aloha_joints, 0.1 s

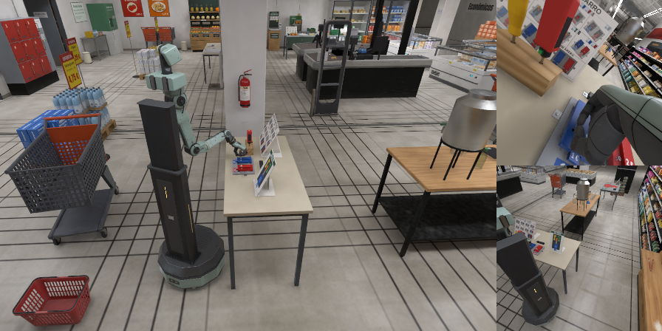R joints 22 6 91 -27 -71 48, 541 -263 913, 0 0 -100, 39 -92 0, 0, tips 22 44 129, 25 66 130, 8 53 80, -13 50 72. Torso joints 823. Base. Camera -1429 -1126 2133, 79 32 -52, 37 -93 0
[0.381, 0.110, 1.585, -0.467, -1.243, 0.836, 0.00, 0.022, 0.044, 0.129, 0.025, 0.066, 0.130, 0.008, 0.053, 0.080, -0.013, 0.050, 0.072, 0.823, 0.000, 0.000, 0.000]

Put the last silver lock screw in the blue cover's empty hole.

[0.377, 0.110, 1.575, -0.470, -1.237, 0.843, 0.00, 0.022, 0.047, 0.127, 0.025, 0.064, 0.129, 0.008, 0.053, 0.080, -0.013, 0.049, 0.072, 0.823, 0.000, 0.000, 0.000]
